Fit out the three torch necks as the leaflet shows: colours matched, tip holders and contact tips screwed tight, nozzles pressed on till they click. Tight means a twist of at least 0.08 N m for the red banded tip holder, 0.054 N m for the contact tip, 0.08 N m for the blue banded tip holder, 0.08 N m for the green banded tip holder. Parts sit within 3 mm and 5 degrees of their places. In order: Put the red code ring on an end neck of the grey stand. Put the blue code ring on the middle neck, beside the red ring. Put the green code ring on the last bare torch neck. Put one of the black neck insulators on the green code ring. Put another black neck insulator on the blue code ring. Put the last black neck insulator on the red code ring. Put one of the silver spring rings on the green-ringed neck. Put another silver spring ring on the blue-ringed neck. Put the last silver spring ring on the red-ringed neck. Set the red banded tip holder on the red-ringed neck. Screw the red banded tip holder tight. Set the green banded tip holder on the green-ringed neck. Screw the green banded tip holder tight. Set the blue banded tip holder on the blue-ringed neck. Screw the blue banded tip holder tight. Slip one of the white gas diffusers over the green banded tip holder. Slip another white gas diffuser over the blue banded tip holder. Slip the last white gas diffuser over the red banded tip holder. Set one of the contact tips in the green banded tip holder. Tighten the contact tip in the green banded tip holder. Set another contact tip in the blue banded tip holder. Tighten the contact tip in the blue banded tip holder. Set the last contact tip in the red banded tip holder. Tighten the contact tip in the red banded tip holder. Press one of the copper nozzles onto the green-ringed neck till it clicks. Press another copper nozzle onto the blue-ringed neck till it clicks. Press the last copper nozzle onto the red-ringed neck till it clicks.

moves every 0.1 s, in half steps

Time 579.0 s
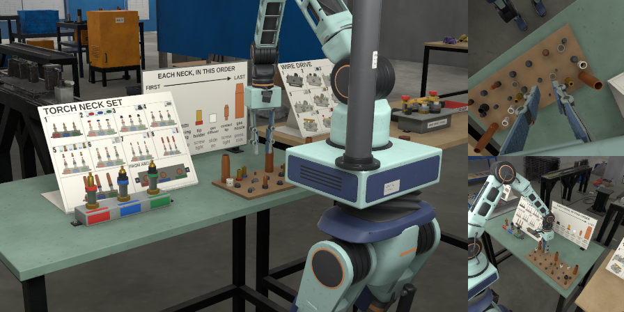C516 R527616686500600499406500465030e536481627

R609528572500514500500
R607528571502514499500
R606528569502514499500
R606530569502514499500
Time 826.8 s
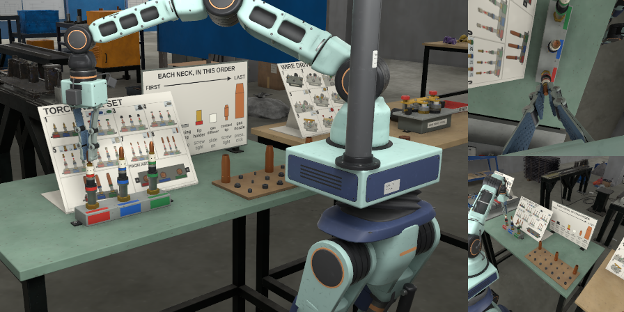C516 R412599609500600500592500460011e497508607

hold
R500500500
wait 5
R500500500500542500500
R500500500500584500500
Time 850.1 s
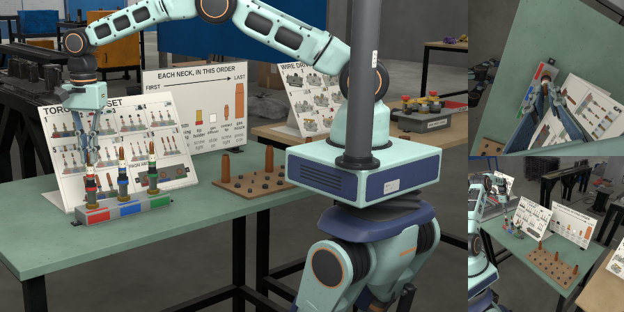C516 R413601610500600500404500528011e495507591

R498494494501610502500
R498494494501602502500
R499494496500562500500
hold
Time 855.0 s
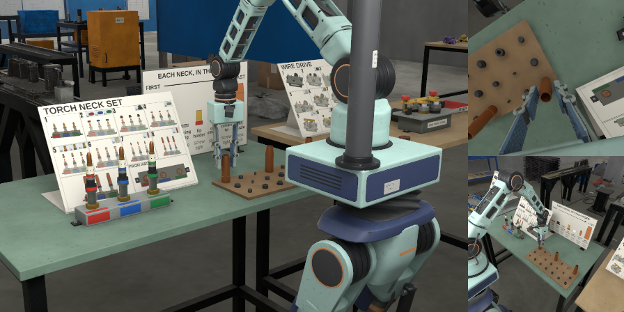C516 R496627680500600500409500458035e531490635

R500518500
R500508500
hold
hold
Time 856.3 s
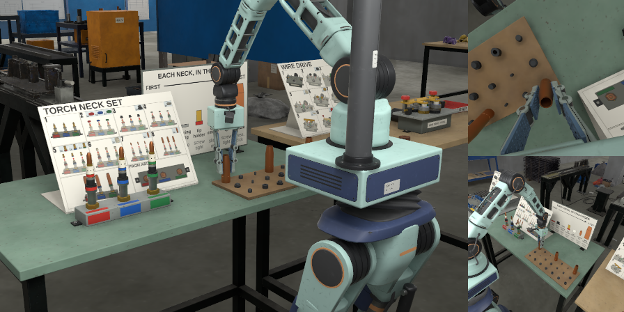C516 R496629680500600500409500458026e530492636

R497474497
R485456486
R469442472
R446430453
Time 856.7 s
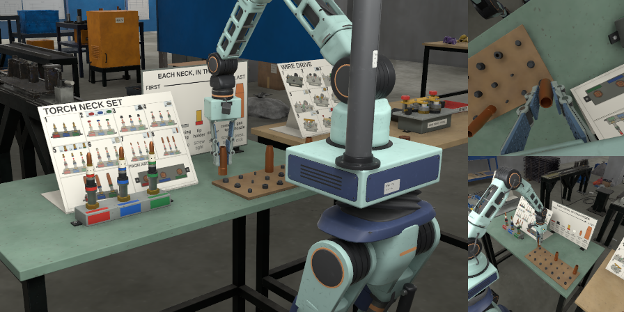C516 R493621677499600500409499458026e531487631

R430424439
R424424433
R420424428
R420428428
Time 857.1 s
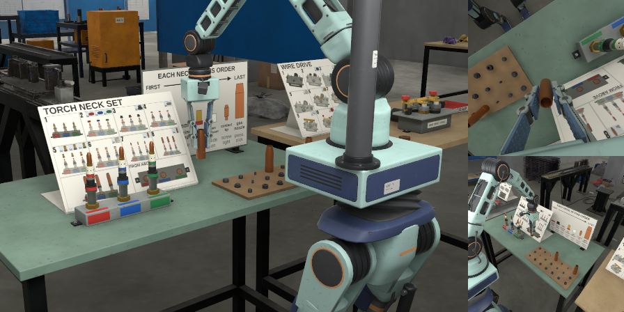C516 R477604663500600500409500458026e528480618

R418430428
R418434428
R416436427
R421448430
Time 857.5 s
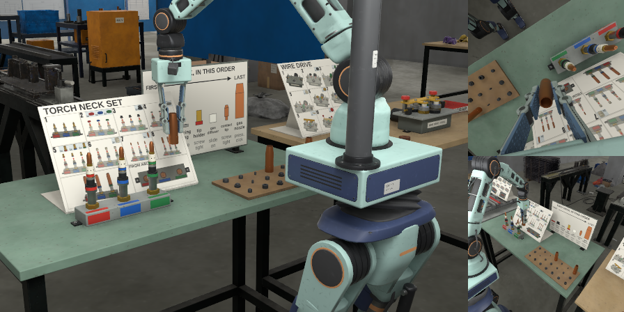C516 R459589647500600500409500458026e525477609

R432462439
R455482459
R477496480
R491504492
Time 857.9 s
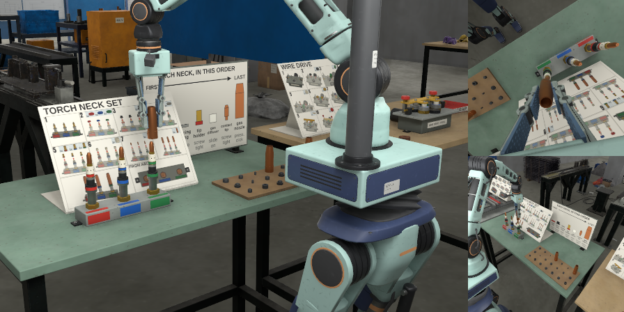C516 R448585638500600500409500458026e521479605

R495504497
hold
R500500500
hold
hold
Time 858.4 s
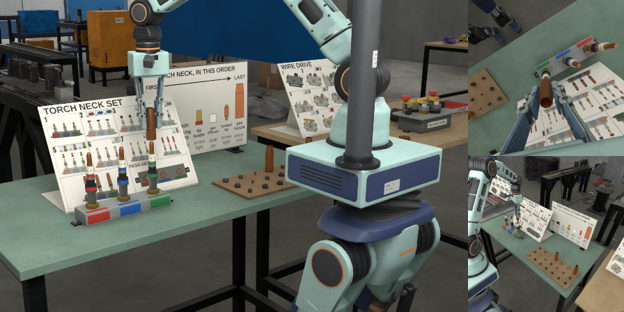C516 R448585637500600500409500458026e521479605

R500510500
R500522500
R500534500
R500542500
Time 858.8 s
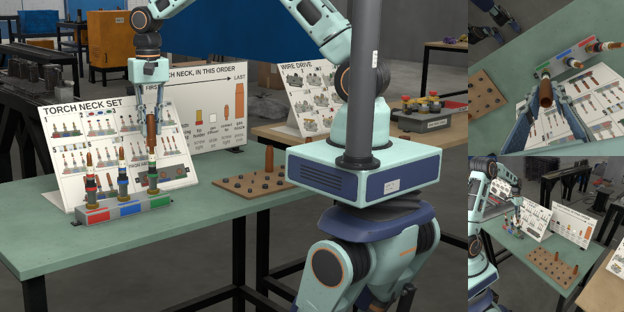C516 R448591637500600500409500458026e519481606

R500536500
R500524500
R500514500
R500512500
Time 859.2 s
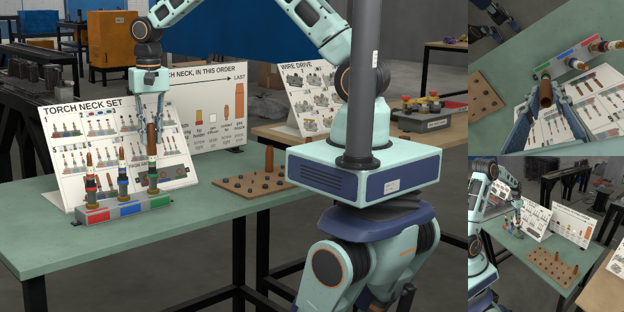C516 R448596637500600500409500458026e517483606

R500508500
hold
hold
hold
R500508500
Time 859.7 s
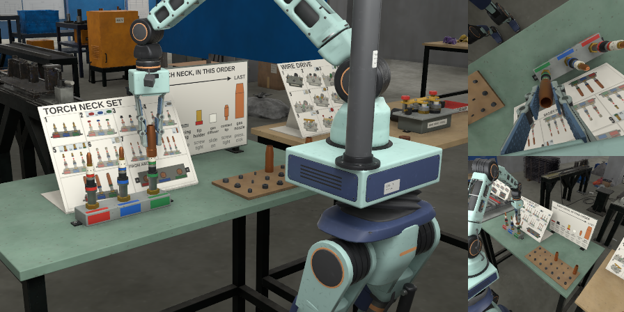C516 R448597637500600500409500458026e517483607

R500518500
R500526500
R500528500
R502528499
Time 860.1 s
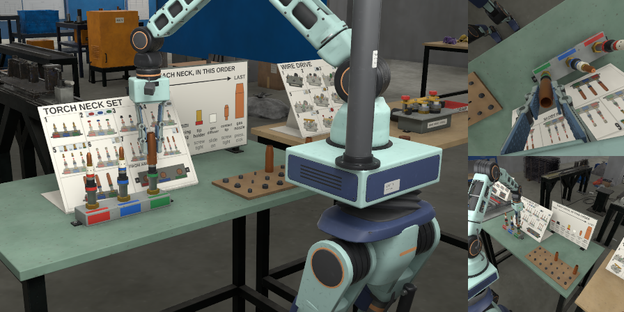C516 R448603637500600500409500458026e515485607

R500526500
R500526500
R500526500
R500532500
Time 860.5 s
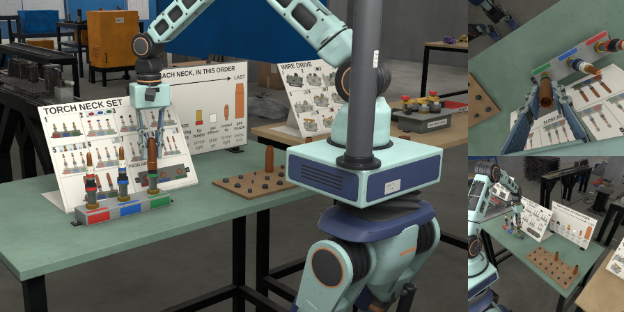C516 R448606637499600500409499458026e514487608

R500530500
R500520500
hold
hold
R502506499
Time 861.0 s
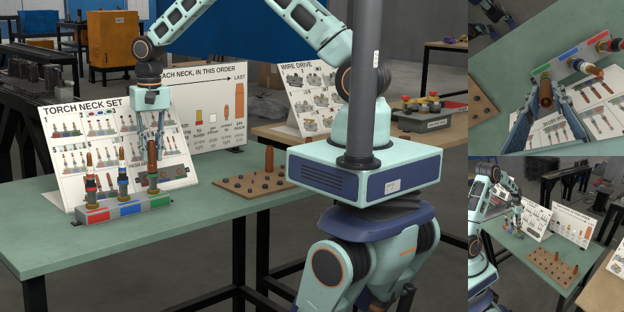C516 R448608637499600500409499458026e513488608

R502498499
R502496499
hold
hold
R500498500500500500500
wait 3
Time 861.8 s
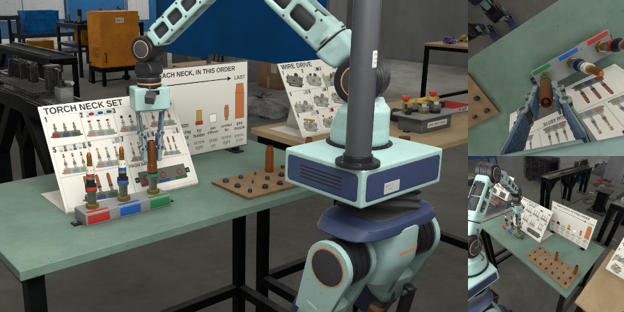C516 R448608637499600500409499458026e513487608

R502500499500500500510
hold
hold
hold
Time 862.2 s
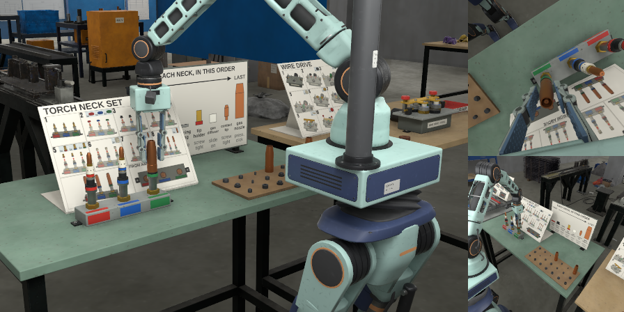C516 R448607637499600500409499458036e513487608

R500494500
R500476500
R499456498
R499434498
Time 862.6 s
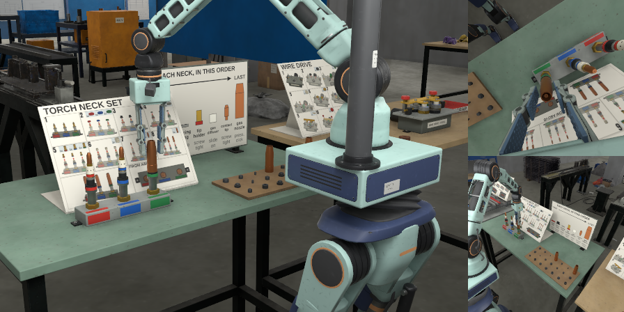C516 R448601637499600500409499458036e515485607

R503428503
R512442511
R529462527
R556484548
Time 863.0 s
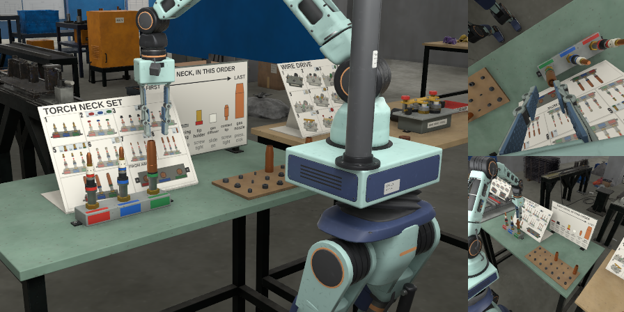C516 R452590641499600500409499458036e521480606

R579498568
R592510579
R592518579
R595522580
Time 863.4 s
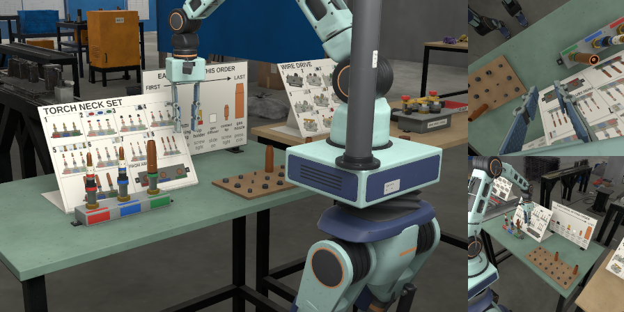C516 R472592658499600500409499458036e530476612

R595526580
R597528582
R595530582
R595530580
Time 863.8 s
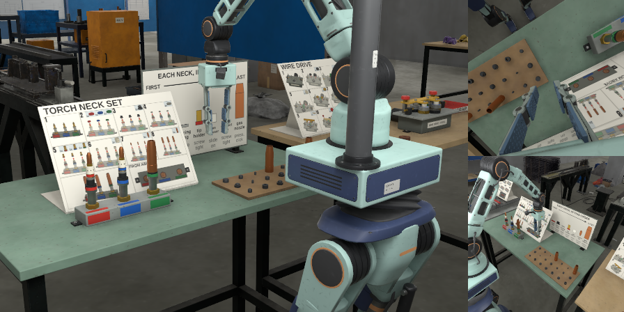C516 R493598675499600500409499458036e537476620

R595532580
R594532578
R595534580
R592536579
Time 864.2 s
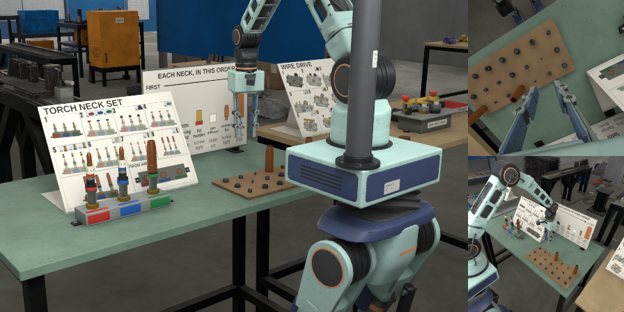C516 R513606693499600499409499458036e543479631

R589538576
R578534566
R563528552
R538518530
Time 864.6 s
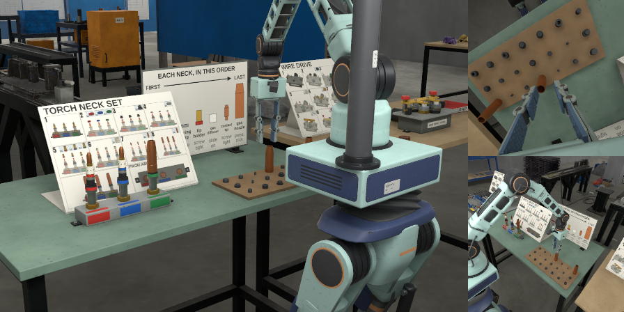C516 R529612706499600499409499458036e549486642

R517510516
R506506507
hold
hold
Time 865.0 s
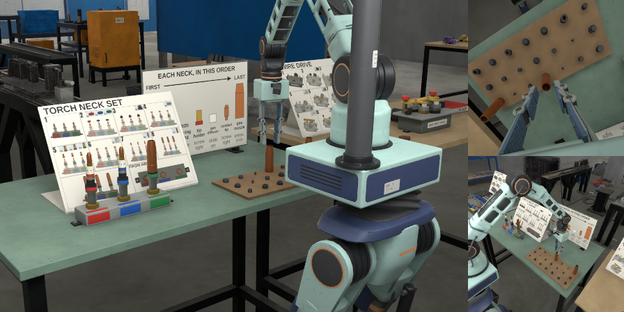C516 R530614707499600500409499458036e550487644

hold
hold
R500510500
R500522500
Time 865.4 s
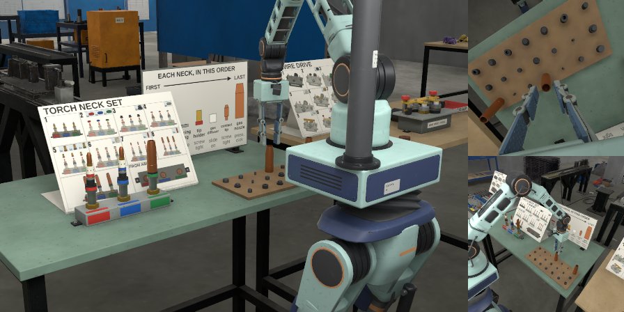C516 R530615707499600500409499458036e550487644

R498538501
R498548501
R500554500
R500550500
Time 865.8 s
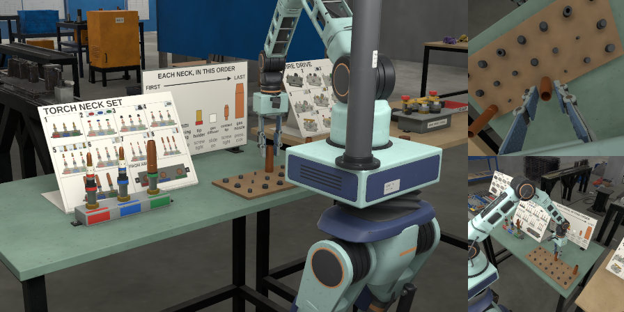C516 R530625707499600499409499458036e548493648

R500534500
R500518500
R500506500
R500504500
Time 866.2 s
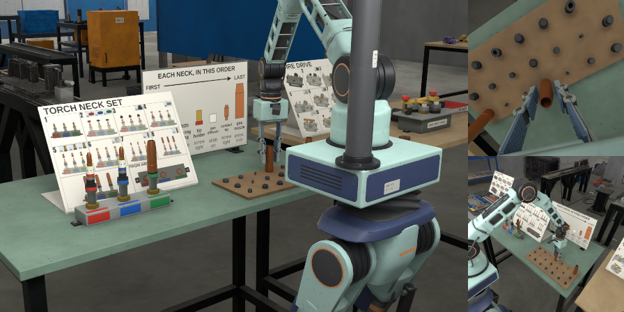C516 R530629707499600500409499458036e548495650

hold
hold
R500500500500500500478
hold
hold
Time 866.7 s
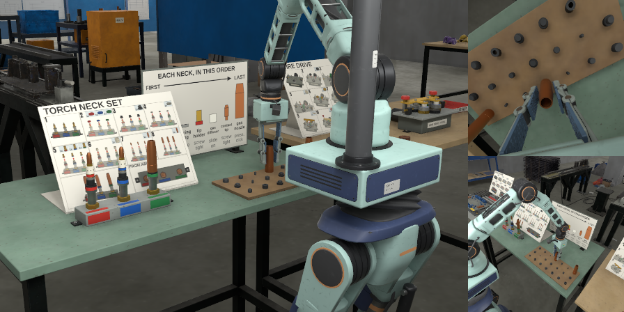C516 R530629707499600500409499458029e548496650

hold
hold
hold
hold
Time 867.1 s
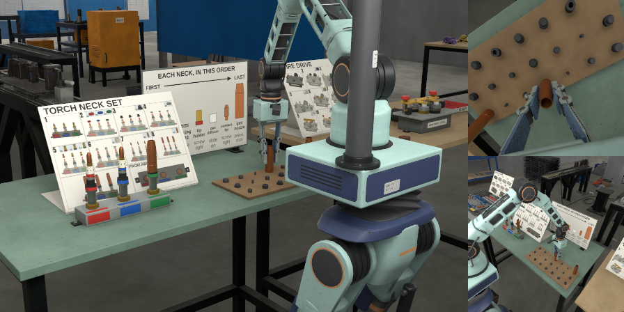C516 R530629707499600500409499458026e548496650

hold
R500488500
R497474497
R486458488
R470450476
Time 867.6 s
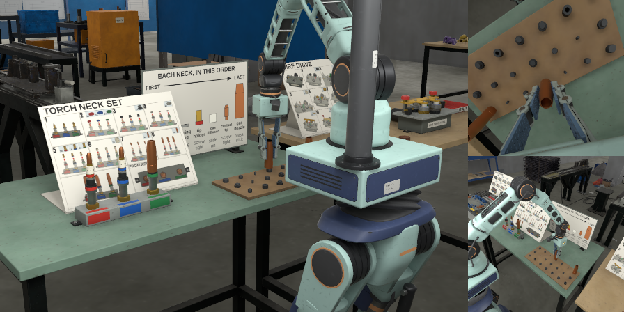C516 R529624706499600500409499458026e548492647

R448444457499500498500
R428442440
R416444429
R411444426
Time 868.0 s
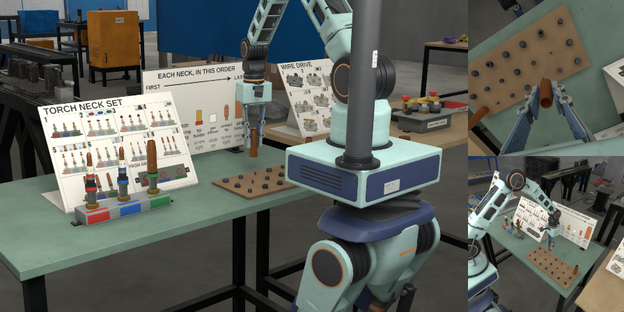C516 R514612694500600500409500458026e542483636

R412448428
R411452424
R411456424
R409456425
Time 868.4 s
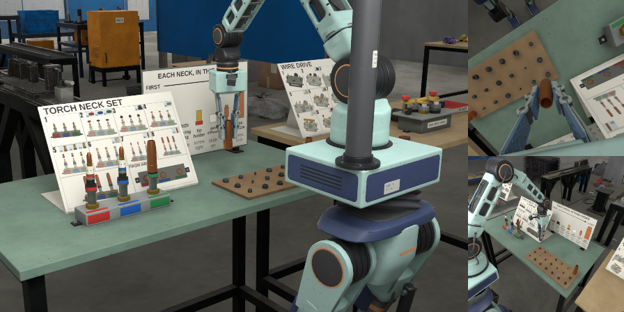C516 R496602678500600500409500458026e537477623

R406456424
R408460423
R408462423
R408462423
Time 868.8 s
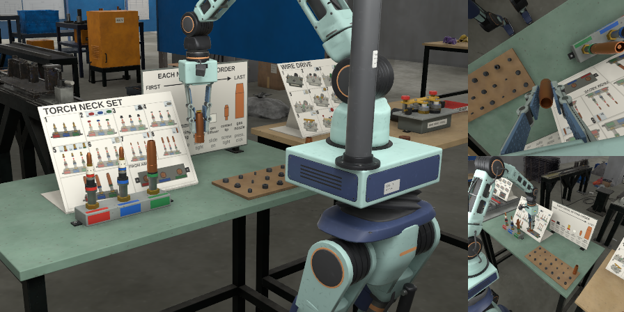C516 R475593661500600500409500458026e531476614

R408464423
R410468422
R410472422
R405472420
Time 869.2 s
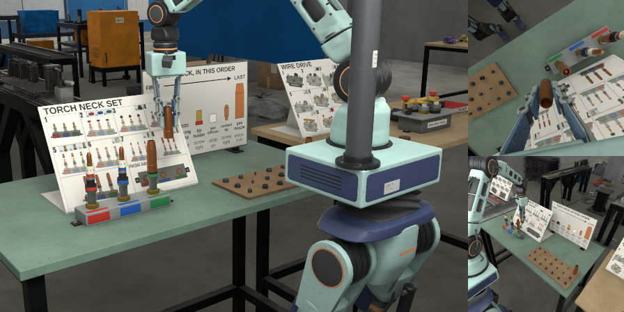C516 R456586645500600500409500458026e524477607

R403476420
R408484423
R421496432
R435508444
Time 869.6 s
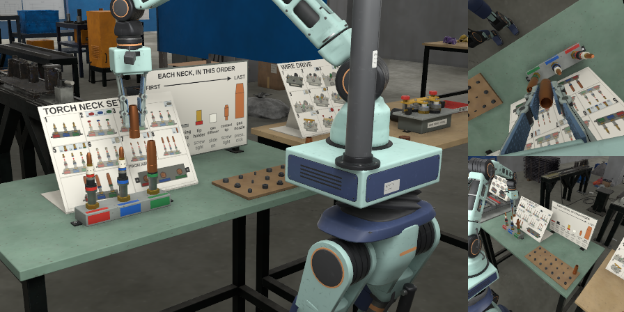C516 R436582628501600500409501458026e514484601

R458514464
R481514487
R495508497
R500504500
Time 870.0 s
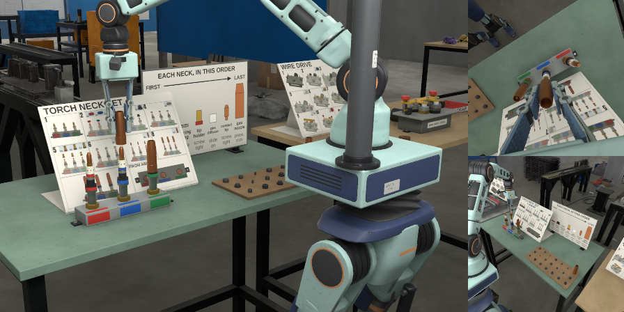C516 R430585623500600500409500458026e510488600

R500502500
hold
hold
R502508499
R500520500
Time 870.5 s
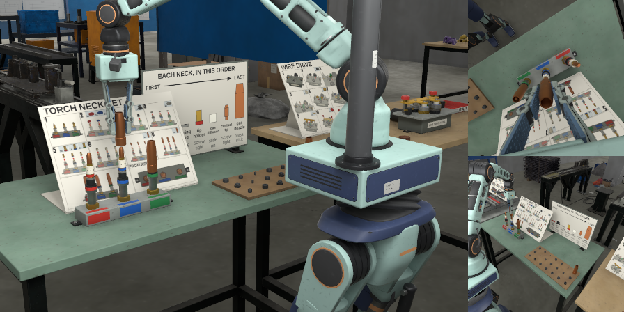C516 R430586623500600500409500458026e510488600

R500536500
R500542500
R500536500
R500524500
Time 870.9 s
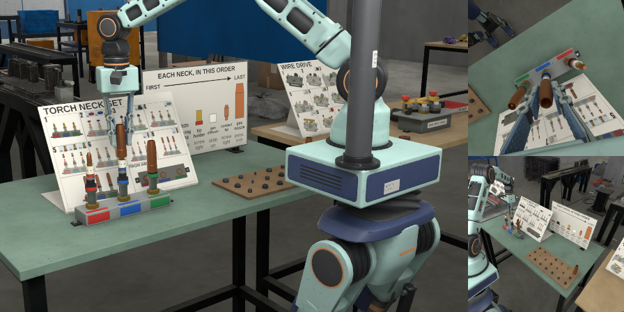C516 R430594623500600500409500458026e507490600

R500516500
R500512500
R500508500
R500502500
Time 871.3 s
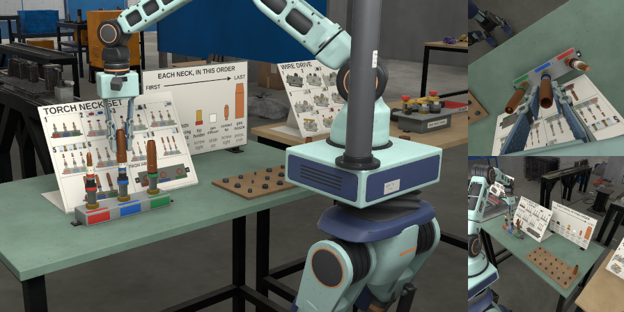C516 R430597623500600500409500458026e507491601

hold
hold
R500508500
R500518500
